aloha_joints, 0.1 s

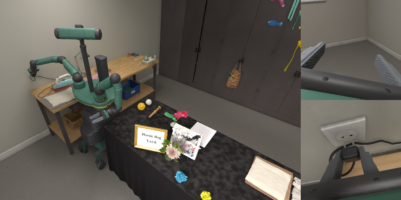R joints 99 63 72 72 84 -64 68, 293 -843 246, 0 -65 -76, -100 0 0, 35. L joints 96 43 4 141 69 80 -21, 297 368 193, 95 -30 -11, -32 -89 -31, 110. Torso joints 585. Base. Camera 909 1543 1266, -64 -52 -57, -64 77 1
[1.683, 0.750, 0.067, 2.466, 1.208, 1.391, -0.369, 1.00, 1.726, 1.091, 1.260, 1.262, 1.471, -1.120, 1.192, 0.32, 0.585, 0.000, 0.000, 0.000]

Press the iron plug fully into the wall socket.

[1.684, 0.751, 0.067, 2.465, 1.208, 1.391, -0.369, 1.00, 1.725, 1.091, 1.261, 1.262, 1.472, -1.121, 1.191, 0.00, 0.586, 0.000, 0.000, 0.000]
